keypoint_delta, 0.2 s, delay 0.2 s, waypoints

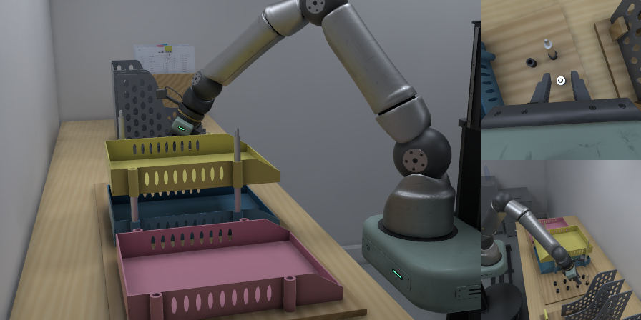R -199 392 1523, -52 86 0, 1 0 100, 34. Camera 468, 0 25 97, 100 1 0

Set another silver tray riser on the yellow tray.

R495519501501501499500501499
